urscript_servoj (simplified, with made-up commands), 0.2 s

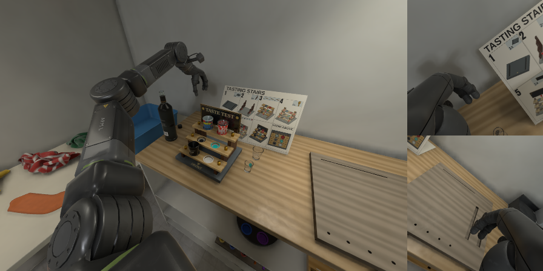R joints 122 82 -92 127 88 -73 33, 400 -299 234, 9 2 -100, 96 26 9, 61, tips 14 9 124, 24 85 126, 6 85 125, -10 40 66, -21 39 60. L joints 129 64 -112 54 98 -65 2, 558 593 278, 10 -4 -99, -97 -23 -9, 62, tips 15 -8 124, 24 -85 125, 6 -85 125, -10 -40 66, -21 -40 60. Torso joints 285. Base. Head 46 34. Camera 76 64 511, 55 59 -59, 72 -70 -3
right: servoj([2.1294, 1.4260, -1.6082, 2.2080, 1.5289, -1.2734, 0.5730])
right: rq_move(92)
right: set_thumb([0.014, 0.009, 0.124])
right: set_index([0.024, 0.085, 0.126])
right: set_middle([0.006, 0.085, 0.125])
right: set_ring([-0.010, 0.040, 0.066])
right: set_little([-0.021, 0.039, 0.060])
left: servoj([2.2450, 1.1240, -1.9604, 0.9466, 1.7165, -1.1337, 0.0332])
left: rq_move(90)
left: set_thumb([0.015, -0.008, 0.124])
left: set_index([0.024, -0.085, 0.125])
left: set_middle([0.006, -0.085, 0.125])
left: set_ring([-0.010, -0.040, 0.066])
left: set_little([-0.021, -0.040, 0.060])
set_torso([0.285])
set_base([0.000, 0.000, 0.0000])
set_head([0.8001, 0.6019])

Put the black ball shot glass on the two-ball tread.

right: rq_move(91)
right: set_thumb([0.015, 0.008, 0.124])
right: set_little([-0.021, 0.039, 0.059])
left: servoj([2.1500, 1.1138, -1.9815, 0.9093, 1.6685, -1.0507, 0.2222])
left: rq_move(91)
left: set_index([0.024, -0.084, 0.125])
left: set_little([-0.022, -0.040, 0.059])
set_base([0.000, 0.000, 0.0002])
